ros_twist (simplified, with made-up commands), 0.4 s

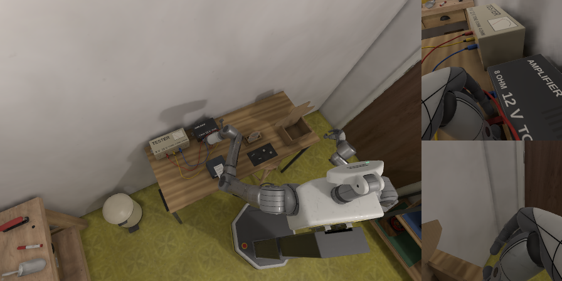R 523 -330 202, 59 34 -73, 50 -87 0, 9, tips 17 33 123, 18 69 124, 7 47 80, -11 43 71. L 642 429 38, 44 5 -90, 38 -92 13, 8, tips 17 -33 122, 19 -67 123, 6 -47 79, -11 -44 69. Base. Camera -83 554 1521, 43 -8 -90, -11 -99 4

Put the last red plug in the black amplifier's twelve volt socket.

right_twist: {linear: {x: 0.000, y: 0.000, z: 0.000}, angular: {x: 0.00, y: 0.00, z: 0.00}}
right_gripper: {position: 0.009}
right_thumb: {thumb_x: 0.000, thumb_y: 0.000, thumb_z: 0.000}
right_index: {index_x: 0.000, index_y: 0.000, index_z: 0.000}
right_middle: {middle_x: 0.000, middle_y: 0.000, middle_z: 0.000}
right_ring: {ring_x: 0.000, ring_y: 0.000, ring_z: 0.000}
left_twist: {linear: {x: -0.006, y: -0.001, z: 0.012}, angular: {x: 0.00, y: 0.00, z: 0.00}}
left_gripper: {position: 0.009}
left_thumb: {thumb_x: 0.000, thumb_y: 0.000, thumb_z: 0.000}
left_index: {index_x: -0.001, index_y: 0.002, index_z: 0.001}
left_middle: {middle_x: 0.000, middle_y: 0.000, middle_z: 0.000}
left_ring: {ring_x: 0.000, ring_y: 0.000, ring_z: 0.000}
cmd_vel: {linear: {x: 0.000, y: 0.000}, angular: {z: 0.000}}
